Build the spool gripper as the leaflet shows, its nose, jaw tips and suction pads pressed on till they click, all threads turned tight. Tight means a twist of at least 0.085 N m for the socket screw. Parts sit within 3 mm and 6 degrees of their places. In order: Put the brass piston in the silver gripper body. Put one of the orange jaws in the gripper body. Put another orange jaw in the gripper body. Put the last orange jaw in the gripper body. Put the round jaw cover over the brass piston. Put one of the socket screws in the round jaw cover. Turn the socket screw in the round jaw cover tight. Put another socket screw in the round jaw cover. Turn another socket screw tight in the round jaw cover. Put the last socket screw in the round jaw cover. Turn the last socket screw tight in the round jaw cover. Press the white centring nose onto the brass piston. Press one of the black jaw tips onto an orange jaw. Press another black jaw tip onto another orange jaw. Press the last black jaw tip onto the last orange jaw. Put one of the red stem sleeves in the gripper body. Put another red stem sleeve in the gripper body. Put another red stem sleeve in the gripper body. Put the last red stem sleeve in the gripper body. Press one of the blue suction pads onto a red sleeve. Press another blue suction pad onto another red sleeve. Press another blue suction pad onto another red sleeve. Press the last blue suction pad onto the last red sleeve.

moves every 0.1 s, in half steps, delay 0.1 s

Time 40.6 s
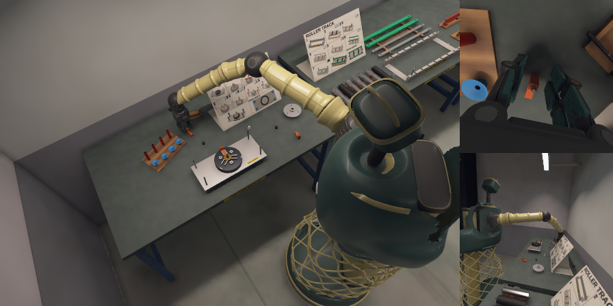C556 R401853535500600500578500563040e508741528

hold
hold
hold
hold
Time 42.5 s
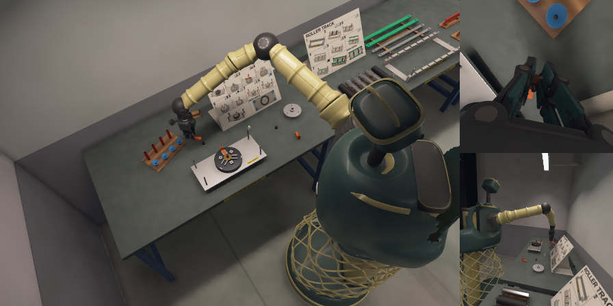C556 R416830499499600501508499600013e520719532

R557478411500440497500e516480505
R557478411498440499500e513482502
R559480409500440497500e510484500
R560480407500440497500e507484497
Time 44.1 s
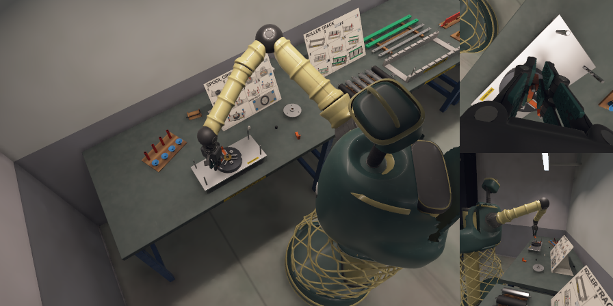C556 R450821448500600500413500550013e522709528

R502500501
R502500504
hold
hold
hold
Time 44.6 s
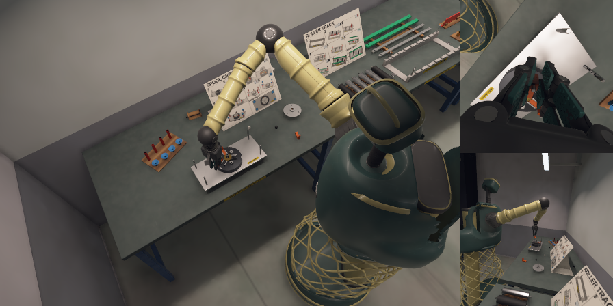C556 R451821448500600500413500550013e522709529

R509504511
R517510525
R518524526
R513540517e501522513
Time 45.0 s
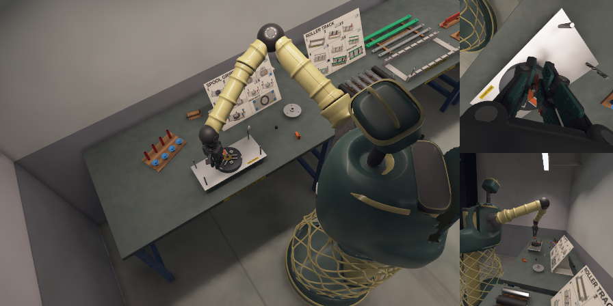C556 R453822452500600500413500550013e525710531

R504546505
R502542501
R502532501
R502524501
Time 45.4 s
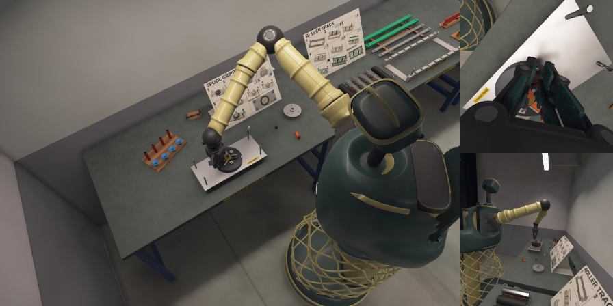C556 R454832453500600500413500550013e522714532

R500518500
R500516497
R500510497
hold
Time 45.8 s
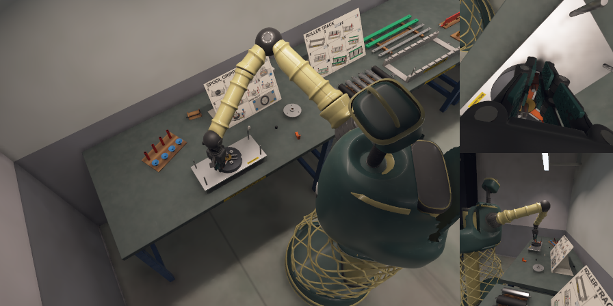C556 R454835454500600500413500550013e521715531

hold
R500500500500500500500
hold
hold
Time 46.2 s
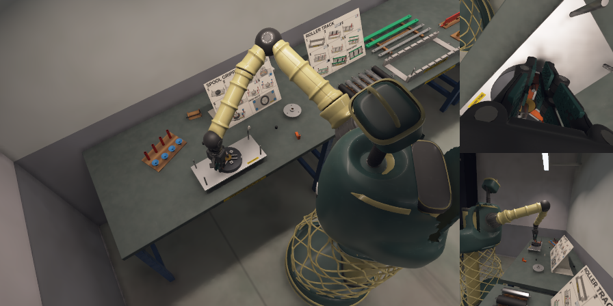C556 R454835454500600500413500550013e521715531

hold
R501500498500500500515
hold
hold
hold
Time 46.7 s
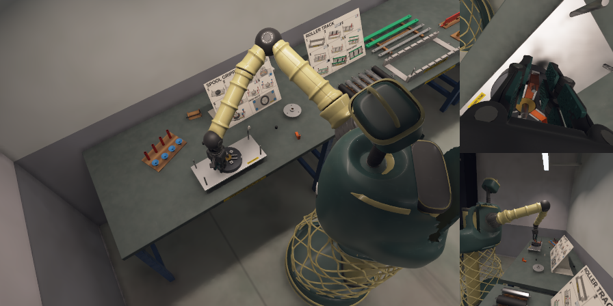C556 R454835454500600500413500550028e521715531

hold
hold
R498484499
R500464497
R501442498e521478508
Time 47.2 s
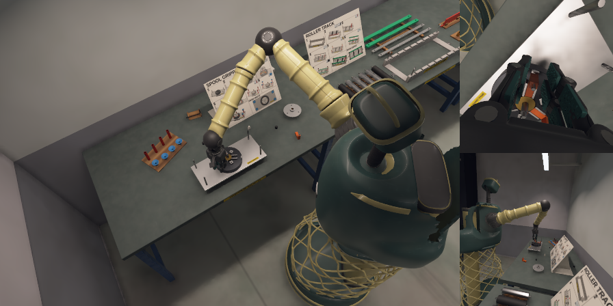C556 R454832453500600500413500550028e522713531

R501432498
R500440500
R500456500
R498476499
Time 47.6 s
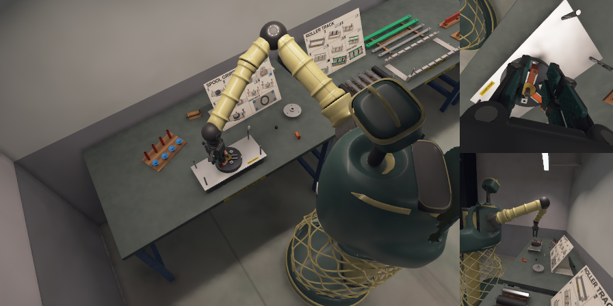C556 R454820453500600500413499550028e527708532

hold
R501500498
hold
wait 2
B500500503
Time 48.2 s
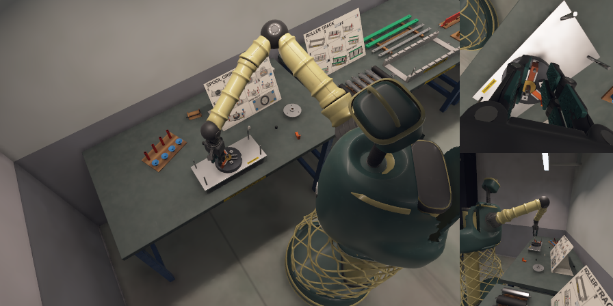C556 R454818453500600500413500550028e527707532

B500500511
B500500522
R498500496 B500500534
B500500545
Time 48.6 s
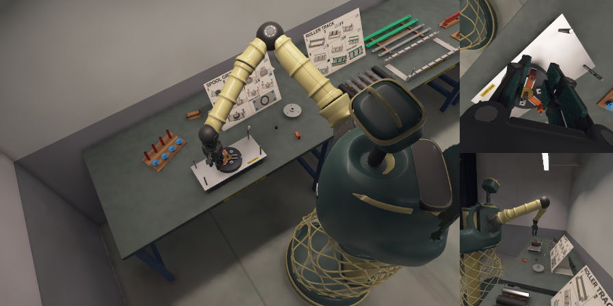C556 R450818444500600500410500544028e518707527

R498500496 B500500555
B500500562
B500500569
R501498496 B500500574
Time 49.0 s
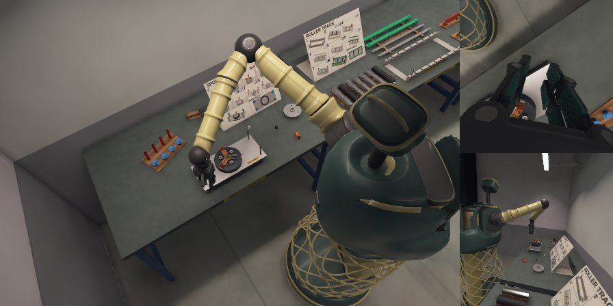C556 R441819414500600500404500527028e493707507

B500500577
R500500497500498500500 B500500577
B500500578
B500500575
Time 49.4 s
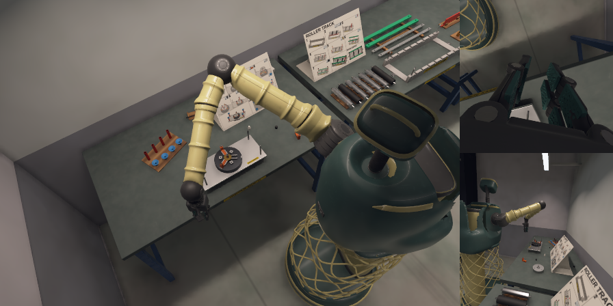C556 R438819374500600500400500504028e467707477

B500500570
R503498500 B500500564
R502498501 B500500555
B500500545
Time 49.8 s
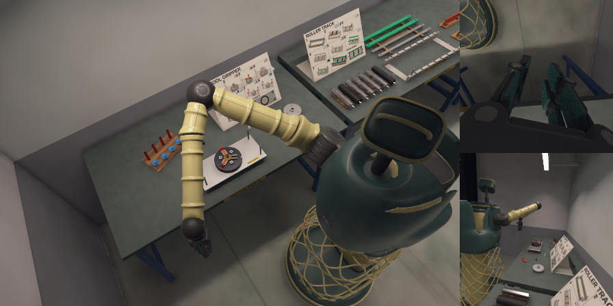C556 R443819341500600500401500484028e451707448

R500500503 B500500535
R500500503 B500500524
R500498503498502499500 B500500512
R500498503 B496500503
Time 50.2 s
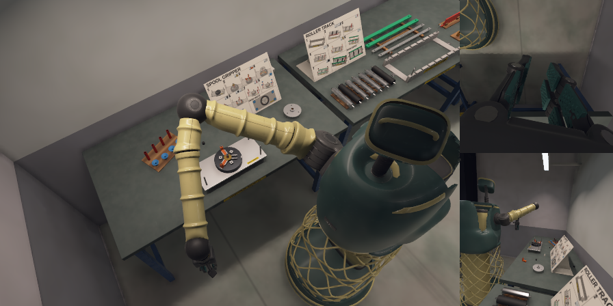C556 R447819329500600500403500477028e447707436

B486500499
B475500499
B464500499
B454500499
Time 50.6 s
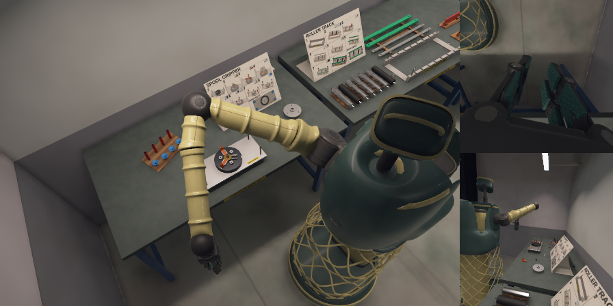C556 R453819333501600500403501478028e452707440

B444500500
R503498502 B439500500
B436500500
B435500500
